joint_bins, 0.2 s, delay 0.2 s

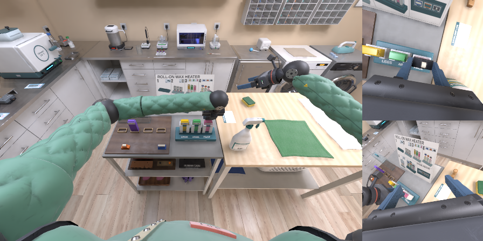R joints 36 63 -31 114 -97 54 -8, 783 -336 1262, 54 59 -60, 71 -71 -6, 110. L joints 66 14 -84 104 -135 94 87, 703 -162 1082, 37 0 -93, 1 -100 0, 49. Torso joints 914. Base. Camera 145 -7 1671, 67 2 -74, 2 -100 -1

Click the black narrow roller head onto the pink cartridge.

128 128 128 128 128 128 128 255 128 128 128 128 128 128 128 89 128 128 128 128
